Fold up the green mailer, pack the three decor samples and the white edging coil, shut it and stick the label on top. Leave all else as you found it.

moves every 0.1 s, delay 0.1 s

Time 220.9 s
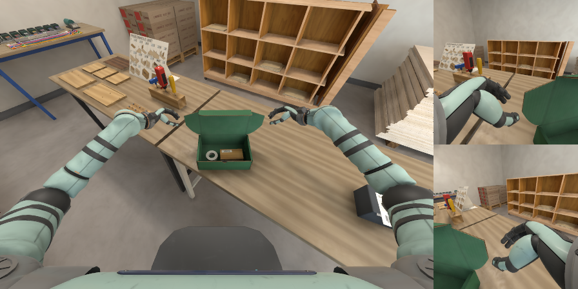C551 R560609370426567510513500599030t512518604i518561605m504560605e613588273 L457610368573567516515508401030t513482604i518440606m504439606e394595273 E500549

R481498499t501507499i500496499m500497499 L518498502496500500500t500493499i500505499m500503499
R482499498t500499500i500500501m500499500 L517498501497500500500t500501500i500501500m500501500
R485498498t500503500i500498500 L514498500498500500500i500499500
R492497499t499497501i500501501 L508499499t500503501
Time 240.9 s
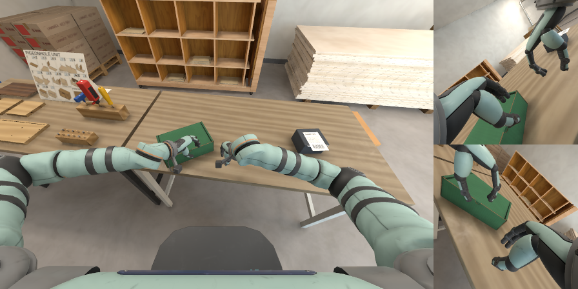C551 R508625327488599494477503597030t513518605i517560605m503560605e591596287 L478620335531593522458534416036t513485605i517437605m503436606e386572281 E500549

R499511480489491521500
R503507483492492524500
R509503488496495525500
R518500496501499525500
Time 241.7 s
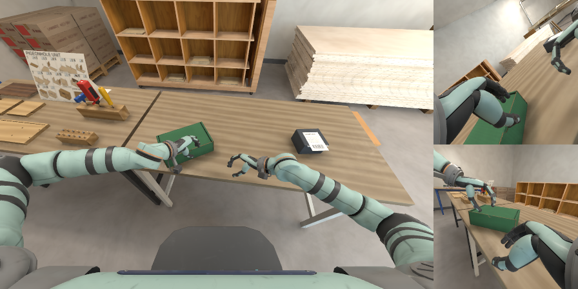C551 R522631321430570489468483593030t513518605i517560605m503560605e617599253 L478620335531593522458534416036t513485605i517437605m503436606e386572282 E500549

R581502514525520502500
R587499510526522496500e523475459
R590495505525523491500e519473463
R590491501524523487500e516471469
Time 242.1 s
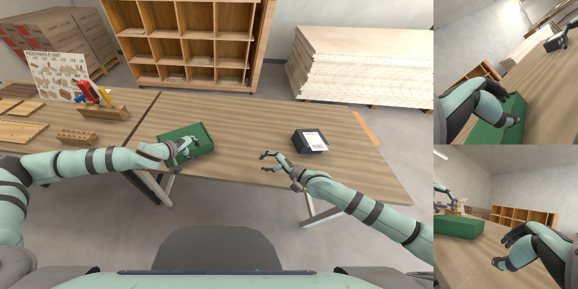C551 R554631328431566530492452587030t513518605i517560605m503560605e626589239 L478620335531593522458534416036t513485605i517437605m503436606e386572282 E500549

R585487497522523484500e513471474
R578484493519522483500e510472479
R569482490516519483500e507474484
R559481490514517484500e505478488
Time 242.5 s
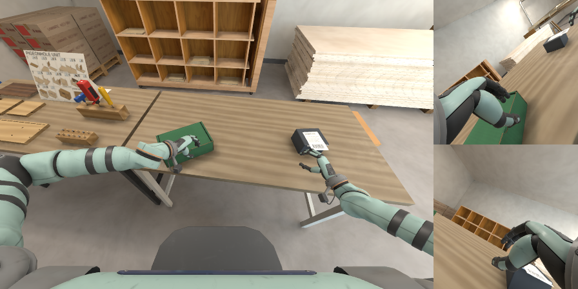C551 R592625328462561569504426567030t513518605i517560605m503560605e633575228 L478620336531593522458534416036t513485605i517437605m503436606e385572282 E500549

R548481490512515486500e504481492
R536484491509512488500e503485494
R525487494506508491500e501492495
R514492496504505495500e500497497
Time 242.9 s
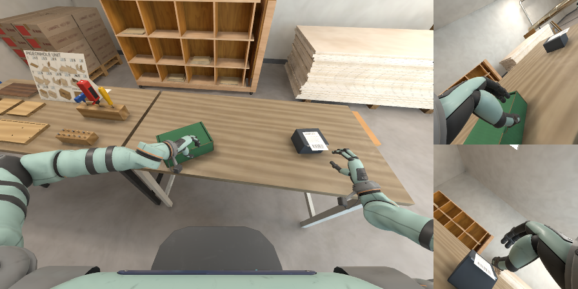C551 R615617325492553585500415553030t513518605i517560605m503560605e635565224 L478620336531593522458534416036t513485605i517437605m503436606e385572282 E500549

R505496497
hold
R499498499
hold
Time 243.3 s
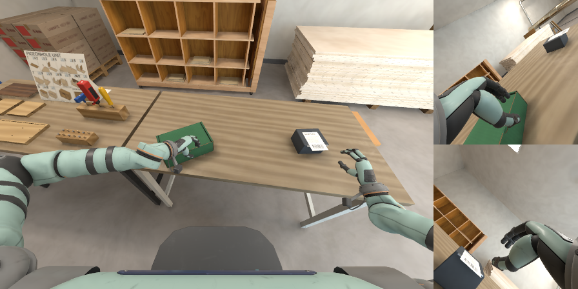C551 R620616324498550587499413550030t513518605i517560605m503560605e635565223 L478621336531593522458534416036t513485605i517437605m503436606e386572282 E500549

R499499500
R499509506
R499523515500499500500
R499530519
R499529520t500502500i500499500m500498500
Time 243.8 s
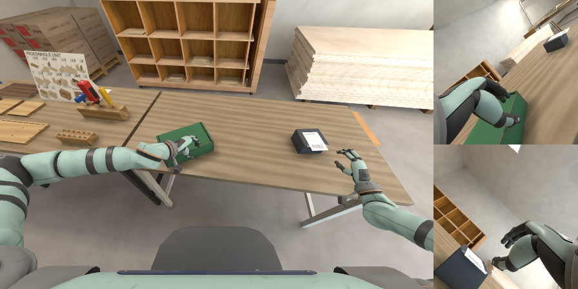C551 R620623329497550587498413550030t513518605i517560605m503560605e632576227 L478621336531593522458534416036t513485605i517437605m503436606e386572282 E500549

R498523520500499500500t500504500
R498516519t500501500
R498509519t500501500i500499500
R498504520
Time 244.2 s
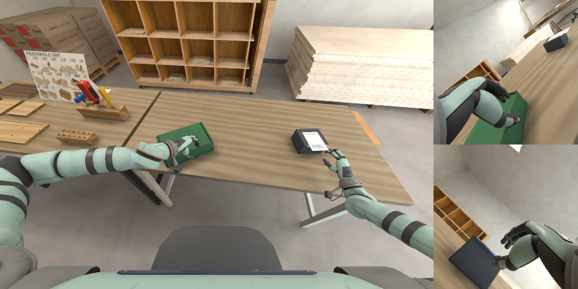C551 R619633338496549587498413549026t513520605i517559605m504558605e628586234 L478621336531593522458534416036t513485605i517437605m503436606e385572282 E500549

R499501520
R499500519
R499499512
R499498504
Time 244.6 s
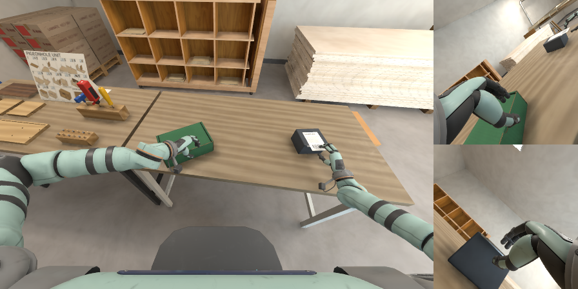C551 R619635347496549587498413549026t513520605i517559605m504558605e626589240 L478621336531593522458534416036t513485605i517437605m503436606e386572282 E500549

hold
Rt500502500i500499500m500498500
Rt500505500i500496500m500495500
Rm500495500
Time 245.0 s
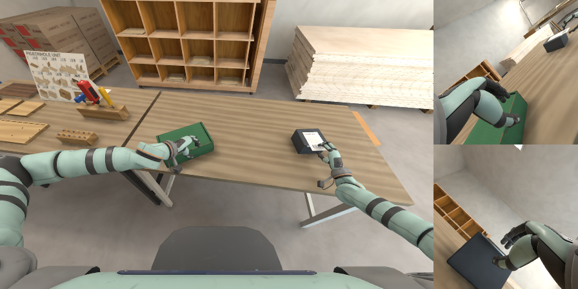C551 R619635348496550587498413550025t513521605i517558605m504557605e626589240 L478620335531593522458534416036t513485605i517437605m503436606e386572282 E500549

Rt499505500i500496500m500495500
Rt499505500i500496500m500495500
Rt500505500i500496500m500495500
Rt500505500i500496500m500495500
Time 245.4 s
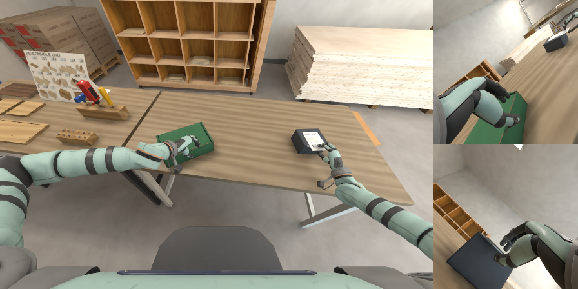C551 R619635347496550587498413550015t513526605i517554605m504552605e626589240 L478621335531593522458534416036t513485605i517437605m503436606e386572282 E500549

Rt500505500i500496500m500494500
Rt500505500i500495500m500494500
Rt500505500i500495500m500494500
Rt500506499i500495500m500499499
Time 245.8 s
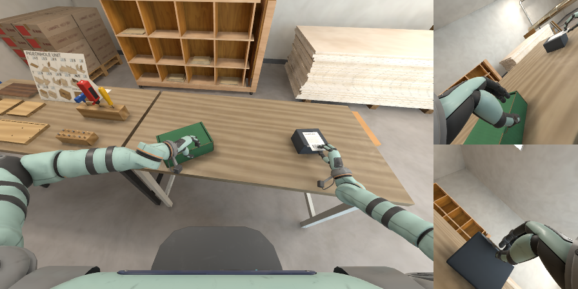C551 R619634347496550587498413550004t513531605i517549605m504546606e626589240 L478621335531593522458534416036t513485605i517437605m503436606e386572282 E500549

Rt500501499i500495500
Rt500506498i500497499m500496498
Rt502518493i499490495m501490496
Rt504530485i499484491m501487494
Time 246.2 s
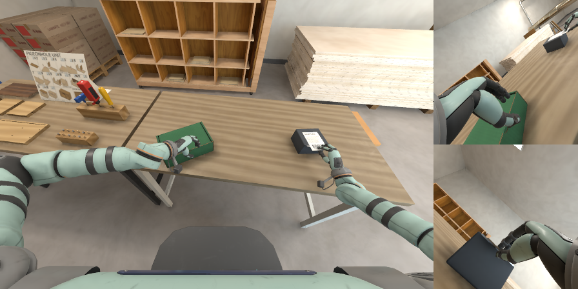C551 R619634348496550587498413550001t513532605i518545606m503546606e626589240 L478621336531593522458534416036t513485605i517437605m503436606e386572282 E500549

Rt505535480i499481489m501485492
Rt504532481i499481489m500484491
R499497496t504530482
R500493492
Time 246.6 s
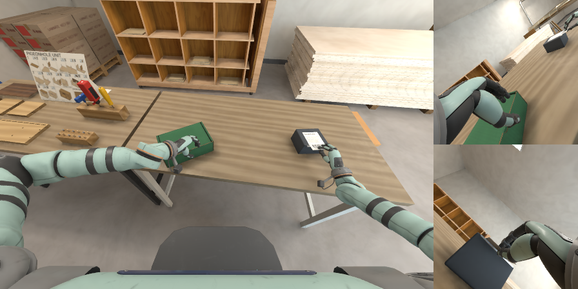C551 R619634348496549587498413549000t512536604i517544604m504545606e627589240 L478621336531593522458534416036t513485605i517437605m503436606e386572282 E500549

R500489486
R500484479
R500482476e510480484
R500482474
